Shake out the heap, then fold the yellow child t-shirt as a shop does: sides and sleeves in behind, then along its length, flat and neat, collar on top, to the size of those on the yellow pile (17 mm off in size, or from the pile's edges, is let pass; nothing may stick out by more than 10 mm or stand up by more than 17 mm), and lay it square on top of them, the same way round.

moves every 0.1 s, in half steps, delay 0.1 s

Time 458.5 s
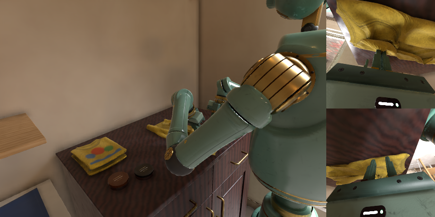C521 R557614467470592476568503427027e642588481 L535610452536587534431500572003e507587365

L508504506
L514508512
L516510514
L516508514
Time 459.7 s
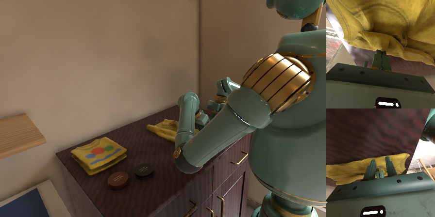C521 R557614467470593476568503427027e642588482 L542615459536587535431500572003e514590371

hold
hold
R497496478494500504500 L494496496
R495492454488500510500 L490492492
R495490444486500514500 L488490488
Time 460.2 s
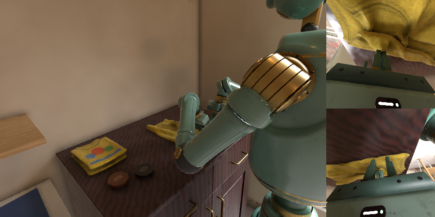C521 R557613465470592475568503427027e642588481 L542616459536587535431500572003e514590370

R495492446488500514500 L488492488
R493504458492500508500 L492496494
R487516470
R485522478e489520472
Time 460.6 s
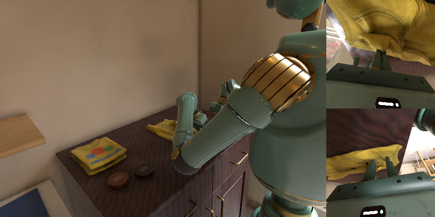C521 R556613455462587468568503427027e644592476 L540614457536586535431499572003e512590369

R488522480
R496518488
R502514500
R506512506
